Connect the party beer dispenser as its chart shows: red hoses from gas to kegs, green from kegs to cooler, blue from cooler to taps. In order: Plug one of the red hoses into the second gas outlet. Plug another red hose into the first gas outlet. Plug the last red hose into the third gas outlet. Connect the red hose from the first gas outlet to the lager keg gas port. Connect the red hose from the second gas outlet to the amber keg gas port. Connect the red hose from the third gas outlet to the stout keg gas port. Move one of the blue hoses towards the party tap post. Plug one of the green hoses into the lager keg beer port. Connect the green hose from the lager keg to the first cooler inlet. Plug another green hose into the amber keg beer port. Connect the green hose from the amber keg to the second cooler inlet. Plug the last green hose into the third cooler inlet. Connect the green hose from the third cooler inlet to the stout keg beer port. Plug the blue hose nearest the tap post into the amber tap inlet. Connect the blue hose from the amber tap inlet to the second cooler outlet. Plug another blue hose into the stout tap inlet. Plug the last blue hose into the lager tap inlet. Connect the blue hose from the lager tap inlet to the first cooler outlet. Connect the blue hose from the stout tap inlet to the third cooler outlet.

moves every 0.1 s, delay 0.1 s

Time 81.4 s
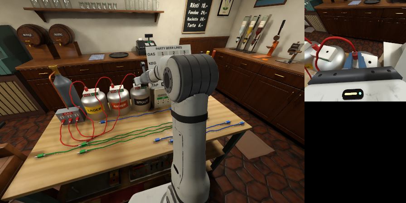C536 R472590431448549570581501559015e521526306

R501509500
R501511500
R501513500
R501512500
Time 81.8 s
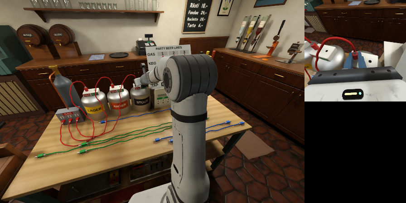C536 R472592431448549570581501559015e521526307

R501514500
R500501501500500500500
R500501501498500499500
hold
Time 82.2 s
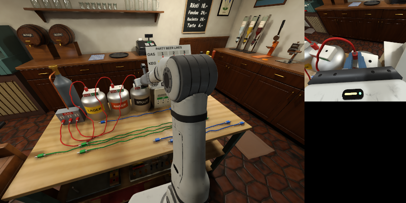C536 R472592431448548570581501559015e521526306

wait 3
R501501500500500499500
R501500500
hold
hold
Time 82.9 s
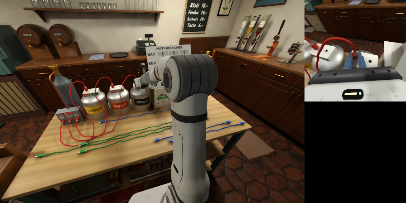C536 R472592431448550570581501559015e521526306

R501500500499500499514
R501500500499500499512
hold
hold
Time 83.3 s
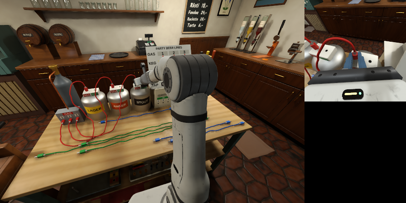C536 R472592431449550569581501559024e521526306

hold
hold
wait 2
R502498497
R506495492
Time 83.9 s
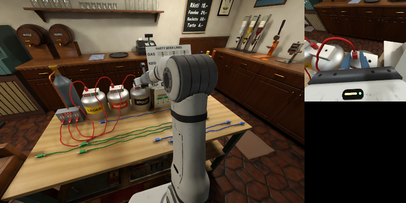C536 R472592431449551569581500559027e521526306

R515492480500500499500
R525492469500499496500
R535501461498495489500
R541515459496491481500
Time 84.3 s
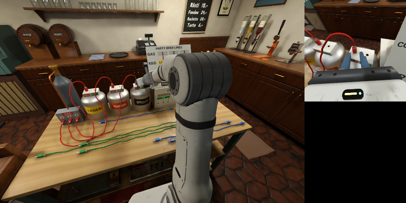C536 R480589421450553569580497560027e525522294

R542522460495489475500
R542523461495488472500
R543523462495487472500
R544524465494487472500
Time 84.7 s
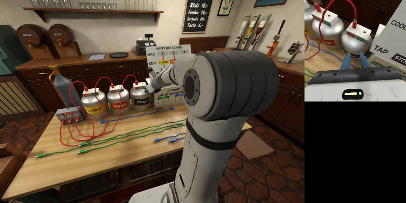C536 R498597404462572558564475573027e528520283

R546525469494488471500
R549527473494488471500
R551529481495488471500
R551530491495487471500
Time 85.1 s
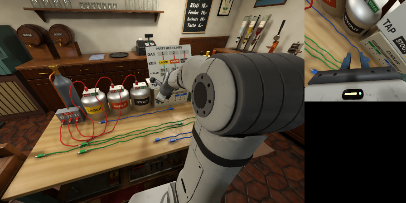C536 R515607392482586548539462583027e529519279

R548530507494487471500
R543530522494488471500
R533526537495488472500
R523520547495488472500
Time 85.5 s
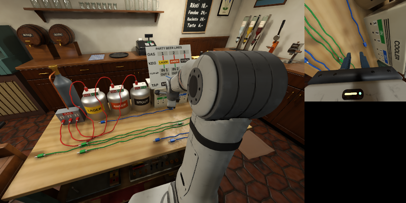C536 R537620396515591540502460591027e529522294

R513516554496489474500
R507514555497490477500
R503517542498493485500
R500520525499497492500
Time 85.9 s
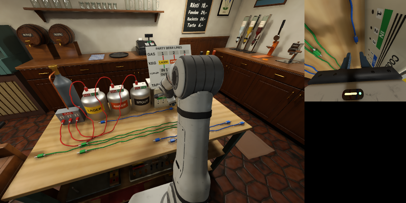C536 R542627417539584538475469592027e525531317

R499516511
R499510504
hold
hold
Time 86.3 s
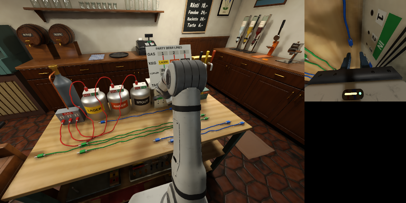C536 R542633421542582538473471592027e524533321

hold
R500504500500500500497
R499509500
R498516500500499501500
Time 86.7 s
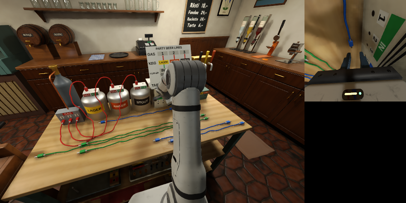C536 R542635421542582539473471592026e524534322

R498521500
R499522500
R499519501
R499514500
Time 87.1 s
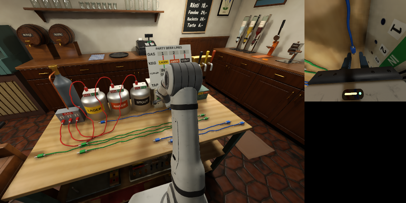C536 R541643421541583539472471591024e524536325

R500510500
R500507500
R500505500
hold
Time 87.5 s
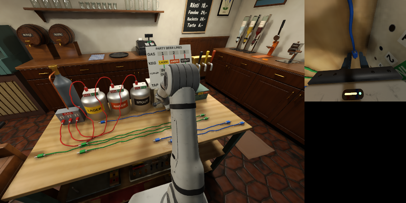C536 R541647421541583539472471591024e524538328

hold
hold
R500501499500500500476
hold
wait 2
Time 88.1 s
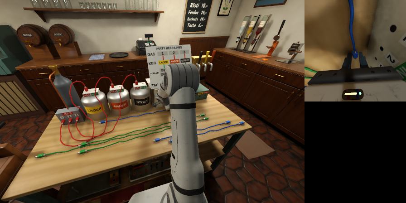C536 R541647421541582539472470591018e523538328

hold
hold
hold
hold
R500499501
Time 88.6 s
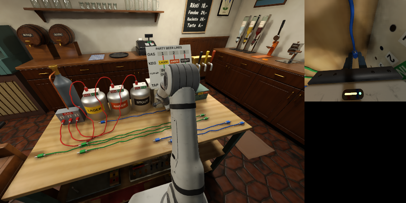C536 R541647421541582539472470591016e523538328

R502494501
R512486500
R526480498499500500500
R545484495498500500500
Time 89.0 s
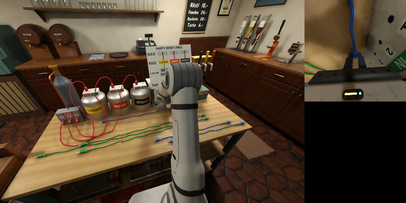C536 R546642421541583539472471592015e526535325

R560494495496501499500
R568499497495501498500
R569499500494501498500
R568499503494502498500
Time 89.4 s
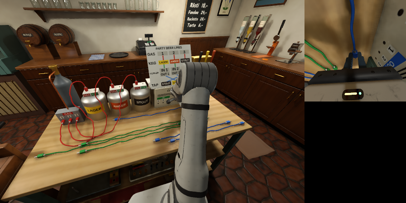C536 R573640420542585532473478594015e537536326

R568499507494502498500
R567499512494502498500
R566499515494501498500
R566500517495501498500
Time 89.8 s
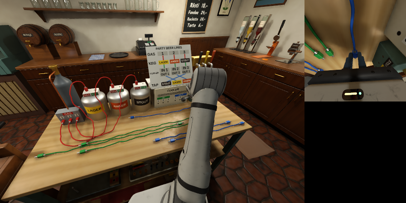C536 R602640424544587523475487596015e550544333

R566499517495501497500
R565499518494502497500
R563499518494502498500
R559501516496501498500
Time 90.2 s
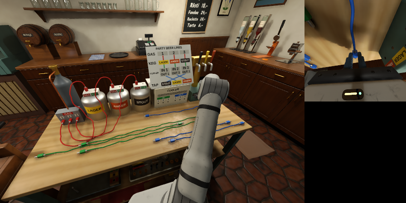C536 R630640431547587514477497597015e564560343

R552503514497500498500
R536510510
R519518506
R507515502
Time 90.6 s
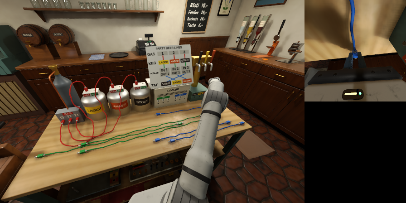C536 R646644436548587512477500597015e573576349

R502508501500500500515
R500503501500500500512
hold
hold
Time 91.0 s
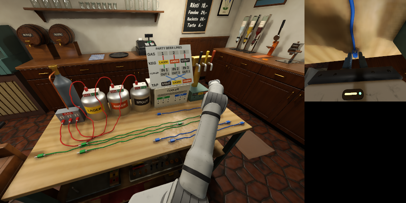C536 R646646436548587512477500597027e573577350

hold
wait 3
R500493499501500500500
R496485497
R480478489498498501500
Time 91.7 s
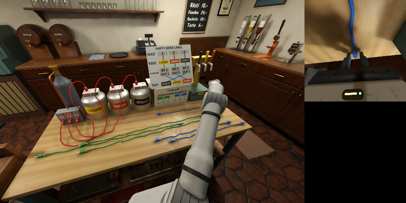C536 R646645436548587512477499597027e573575349

R462477479495496502500
R449480471492493504500
R443487467491491506500
R440492466490489507500
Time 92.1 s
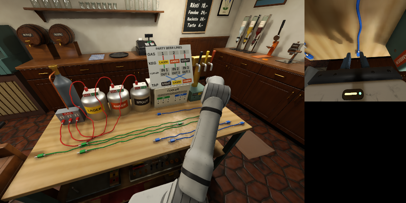C536 R629636427544589509469505595027e562555340

R439491465491487507500
R439491466491486507500
R439491466492485507500
R439491467493483507500
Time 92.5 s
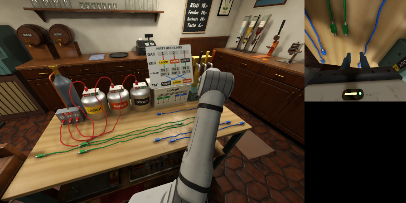C536 R604632412534594505451513586027e551540328

R439490466494482507500
R439491467494482507500
R438491467495482506500
R438491467496481506500
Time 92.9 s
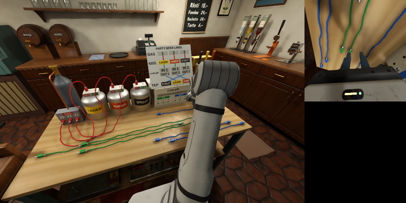C536 R581629400525597505431514571027e543531317

R439490466497480506500
R439490467497479506500
R439490468498478505500
R438491469499477505500
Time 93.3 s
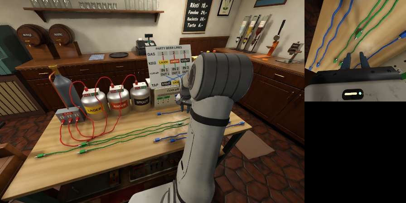C536 R555625386516598507413511548027e534524300

R438491469500477505500
R437492470500475505500
R436493471500474505500
R435494474500473505500
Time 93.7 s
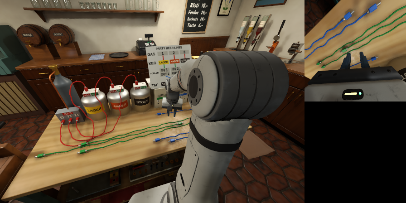C536 R526621371506599512401505511027e528519281

R434495475500472505500
R433497477500472505500
R432498478500472505500
R432498479500471505500
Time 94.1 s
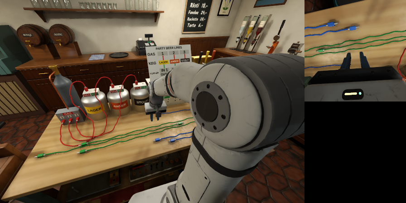C536 R498619361496599513404499471027e527519275

R431499480500471506500
R431500480500472506500
R431500480500473505500
R431499480500474505500
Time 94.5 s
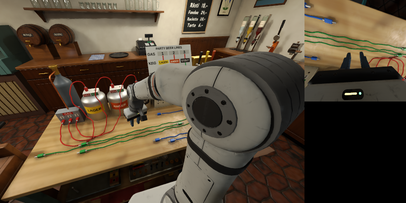C536 R470619352485598509424494435027e523519278

R431499480500475506500
R431499480501475506500
R431499480501476506500
R431500480501477507500
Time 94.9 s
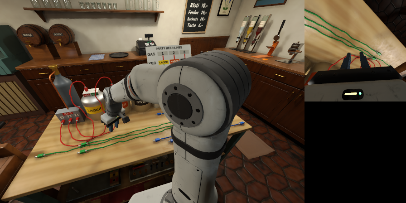C536 R441619344476597503453491412027e514521284

R431500480501478507500
R431500480502479507500
R431500481502480508500
R431502482502481508500
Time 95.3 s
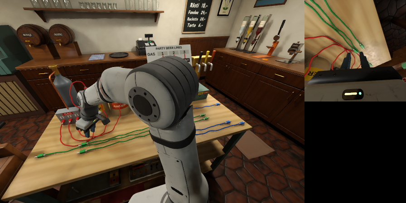C536 R413619335468595496483491402027e500525290

R431504483503482508500
R430507484503483508500
R430508485503484509500
R430511488502487508500
